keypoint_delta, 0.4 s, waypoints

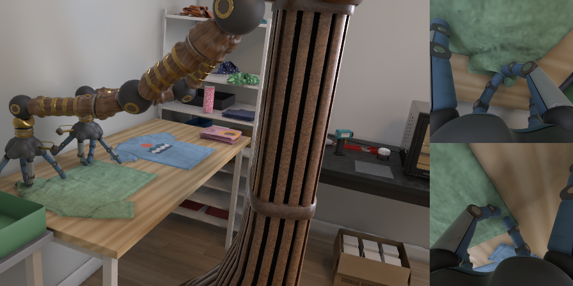R -490 628 1490, 0 100 0, 11 0 99, 12, tips 0 -14 178, 146 0 158, 0 17 178, -146 0 158. L -625 629 1245, 0 100 0, 61 0 -79, 0, tips 0 12 175, 125 0 173, 0 -5 170, -124 0 173. Base. Camera 1427, 3 32 95, 100 -9 0

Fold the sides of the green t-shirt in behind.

R500501497501500511498500488t500511497i496500504m500490496r505500504 L502501497t500484492i494500503m500517492r507500504 B500500500
